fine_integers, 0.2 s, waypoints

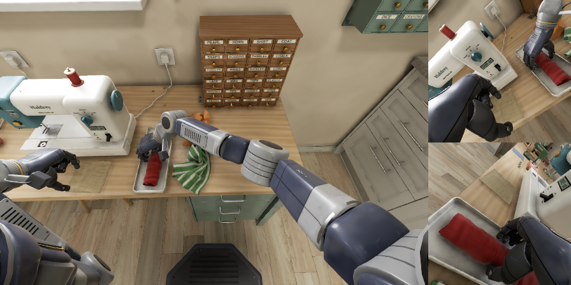R 481 238 252, 0 0 -100, 0 100 0, 54, tips 15 12 124, 21 81 125, 4 81 125, -13 82 121, -27 84 109. L 328 399 419, 0 0 -100, -100 0 0, 32, tips 15 -14 125, 15 -79 126, 6 -43 74, -10 -41 66, -22 -39 59. Base. Head 0 55. Camera 105 2 904, 57 0 -82, 0 -100 0
48053,23771,25244,8,31378,57,5410,1511,1225,12438,2119,8146,12546,424,8124,12549,-1286,8221,12119,-2744,8402,10926,32832,39906,41909,-22167,22261,-6,3169,1505,-1444,12452,1519,-7896,12564,617,-4330,7432,-962,-4050,6579,-2159,-3907,5915,0,0,0,7,9609

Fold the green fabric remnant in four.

48064,23775,25648,10,31374,59,5731,1511,1026,12438,2119,8346,12546,424,8324,12549,-1285,8302,12119,-2744,8602,10926,32853,39915,41896,-22164,22259,-1,3200,1513,-1456,12456,1524,-7847,12567,614,-4315,7407,-969,-4065,6552,-2140,-3947,5907,-14,10,-1,14,9605
